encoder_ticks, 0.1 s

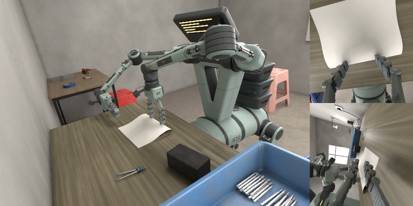R joints 96 43 -129 66 18 75 152, 621 -139 67, -6 98 -16, 2 -16 -99, 16. L joints 113 21 -111 107 108 -73 82, 470 8 37, 0 0 -100, 6 -100 0, 79. Torso joints 214. Camera 826 748 454, -40 -83 -38, -87 48 -13
3138,2542,584,2798,2248,2902,3772,16,3337,2290,783,3262,3276,1220,2983,79,214

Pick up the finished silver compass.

3192,2540,569,2810,2221,2932,3762,19,3367,2317,800,3258,3291,1192,2945,79,214
